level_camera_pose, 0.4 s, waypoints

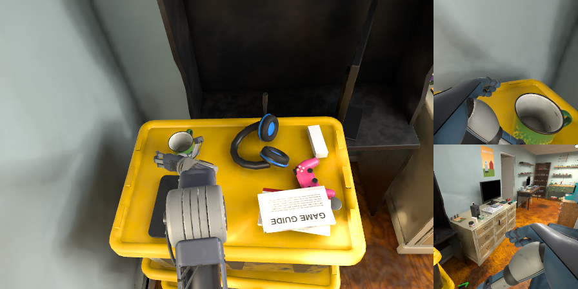R 223 559 -251, -7 65 76, 99 -3 11, 81, tips 13 -10 103, 18 89 104, 3 90 105, -11 90 102. L -229 846 617, 2 62 79, 100 0 -3, 81, tips 12 25 94, 18 -103 95, 3 -106 94, -10 -104 93. Camera 1963, -9 79 60, 99 12 0
R556640187493565576599497511081t500500500i500500500m500500500r500500500 L443712404502562579600500497081t500500500i500500500m500500500r500500500

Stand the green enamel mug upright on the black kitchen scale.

L443720415502562579600500497081t500497503i500504503m500506504r500504504
